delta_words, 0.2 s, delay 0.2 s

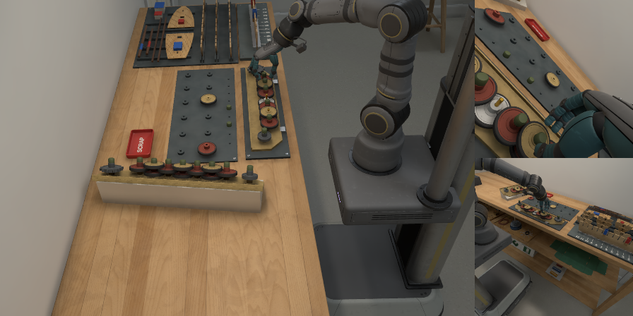R 55 781 1207, 0 100 0, -100 0 -2, 24, tips 13 21 105, 20 58 105, 5 58 105. Base. Camera 1673, -2 68 73, 100 4 0

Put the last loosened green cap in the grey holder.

R right 1 down 12 tipaway 0 close 1t500500501i500500500m500500501 B500500500
